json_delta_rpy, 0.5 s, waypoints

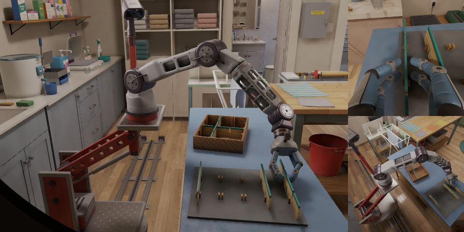R 852 -529 54, -5 -76 -65, -100 7 0, 18, tips 18 -17 147, 18 17 147, -18 18 146, -18 -17 147. Base. Camera 537 -1489 620, -8 94 -33, 100 7 -2

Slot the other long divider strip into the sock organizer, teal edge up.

{"arm": {"position": {"x": 0.2, "y": -0.1, "z": -5.6}, "rotation": {"roll": 0.0, "pitch": -0.1, "yaw": 0.1}, "grip": 0.00, "thumb": {"thumb_x": 0.0, "thumb_y": 9.9, "thumb_z": 0.0}, "index": {"index_x": 0.0, "index_y": -9.6, "index_z": 0.1}, "middle": {"middle_x": 0.0, "middle_y": -8.3, "middle_z": 0.1}, "ring": {"ring_x": 0.0, "ring_y": 9.5, "ring_z": 0.1}}, "base": {"forward": 0.0, "left": 0.2, "turn_left": 0.0}}
